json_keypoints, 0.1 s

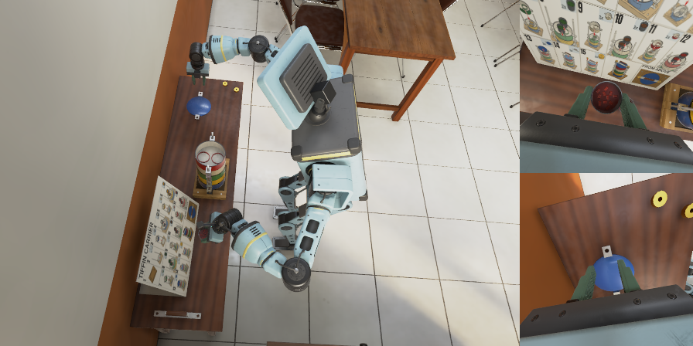R 618 -472 105, 0 1 -100, -100 -2 0, 40. L 488 376 160, 47 0 -88, 0 -100 0, 49. Base. Camera 383 841 1586, -7 -47 -88, -99 -4 10
{"right": {"points": [618.7, -472.6, 225.1, 648.3, -471.3, 105.1, 588.4, -472.5, 105.2]}, "left": {"points": [431.2, 375.8, 266.4, 487.6, 341.7, 160.3, 487.5, 410.9, 160.5]}, "base": [0.0, 0.0, 0.000]}

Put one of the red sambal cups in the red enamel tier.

{"right": {"points": [618.6, -472.6, 224.4, 648.1, -471.5, 104.3, 588.1, -472.6, 104.6]}, "left": {"points": [425.6, 327.3, 290.5, 481.7, 294.7, 184.3, 481.6, 360.6, 184.5]}, "base": [0.0, 0.1, 0.000]}
